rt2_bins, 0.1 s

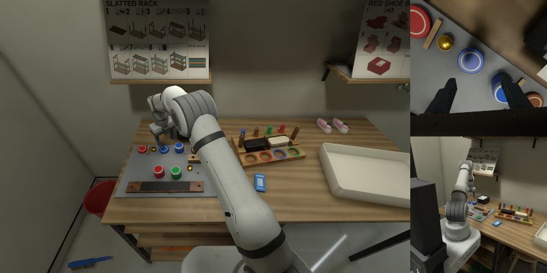R 644 350 88, -1 -1 -100, 65 -76 0, 66. Base. Head 0 44. Camera 6 151 733, 72 0 -69, 0 -100 0

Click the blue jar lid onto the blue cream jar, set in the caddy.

0 128 131 124 128 128 128 102 128 128 128 128 128
